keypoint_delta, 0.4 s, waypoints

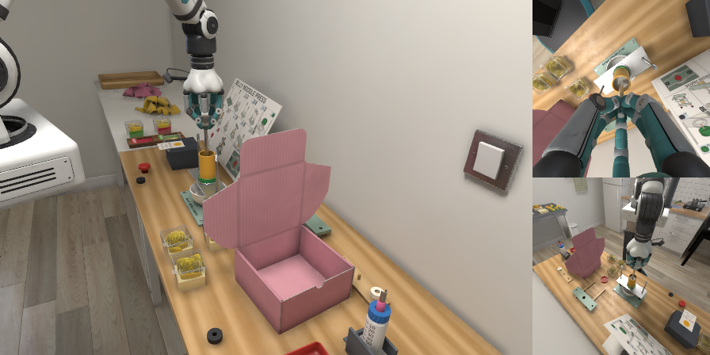R -156 342 975, 1 100 -1, 89 0 45, 4, tips 0 -11 147, 10 -3 147, 6 8 148, -6 8 148, -10 -3 147. Base. Camera 606, 1 46 89, 100 -3 0

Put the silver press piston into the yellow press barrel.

R500547499505499502497499498t500509495i487504492m492488492r508487491l513505492 B500500500
